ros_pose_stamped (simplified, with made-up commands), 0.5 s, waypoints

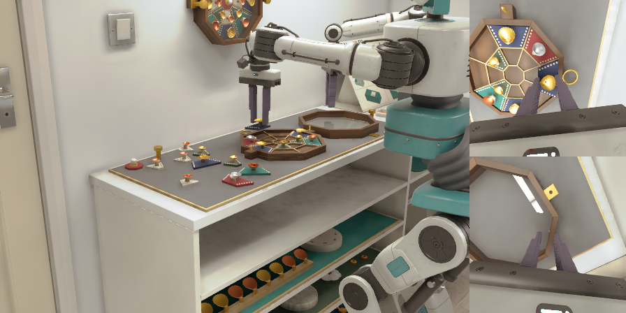R 565 -255 73, -1 0 -100, 77 -63 -1, 27. L 566 133 84, -1 0 -100, 98 19 0, 33. Base. Camera -614 1419 550, 67 -67 -32, -71 -71 -1
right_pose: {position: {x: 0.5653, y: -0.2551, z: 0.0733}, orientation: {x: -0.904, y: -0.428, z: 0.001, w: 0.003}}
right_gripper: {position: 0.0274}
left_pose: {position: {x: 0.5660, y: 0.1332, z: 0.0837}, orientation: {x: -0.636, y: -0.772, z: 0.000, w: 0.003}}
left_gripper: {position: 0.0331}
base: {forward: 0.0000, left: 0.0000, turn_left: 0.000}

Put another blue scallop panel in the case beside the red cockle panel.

right_pose: {position: {x: 0.5690, y: -0.2630, z: 0.0734}, orientation: {x: -0.912, y: -0.411, z: -0.001, w: 0.001}}
left_pose: {position: {x: 0.5680, y: 0.1293, z: 0.0683}, orientation: {x: -0.636, y: -0.772, z: 0.001, w: 0.000}}
left_gripper: {position: 0.0273}
